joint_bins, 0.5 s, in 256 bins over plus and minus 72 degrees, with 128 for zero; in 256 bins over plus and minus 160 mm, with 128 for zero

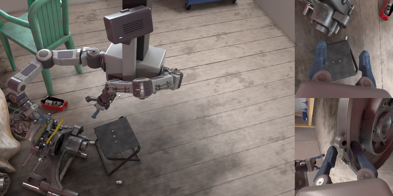R joints 90 75 83 67 66 -58 81, 400 -387 495, 27 79 -55, 31 -61 -73, 28. L joints 121 -20 70 110 38 8 -35, 229 -157 465, 18 -45 -87, -97 -25 -7, 69. Torso joints 12. Base. Camera 1021 312 1759, -60 -13 -79, -29 95 6

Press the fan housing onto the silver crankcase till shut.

130 116 94 101 105 105 122 1 97 134 113 95 106 129 87 31 129 128 128 128
